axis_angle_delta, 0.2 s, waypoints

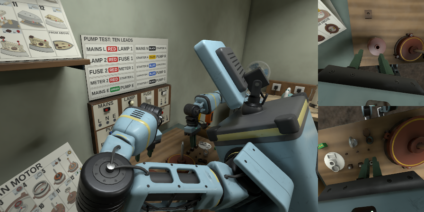R 418 -138 98, -15 3 -99, -5 100 4, 10. L 422 252 220, 25 -7 -97, -26 -97 0, 45. Base. Camera -31 664 651, 63 -70 -33, -74 -67 1

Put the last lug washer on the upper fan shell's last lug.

right position: -3.9 3.9 0.0; rotation: 0.02 0.02 1.00 40.3; gripper: 0.0
left position: 0.0 0.0 0.1
base: -0.1 0.0 0.0
